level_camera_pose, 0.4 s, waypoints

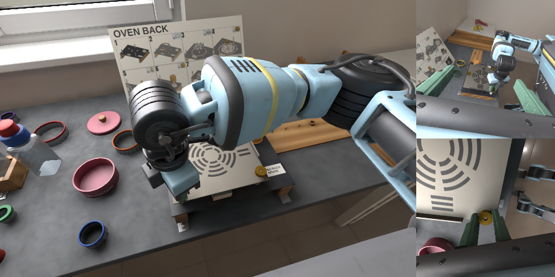R -63 383 193, 1 100 0, 58 0 -81, 24. L -296 69 236, 92 33 24, 25 0 -97, 110. Base. Head -14 49. Camera 1289, 0 75 66, 100 0 0
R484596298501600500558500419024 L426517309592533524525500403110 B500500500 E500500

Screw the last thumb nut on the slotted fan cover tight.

R484596298501600500558500419039
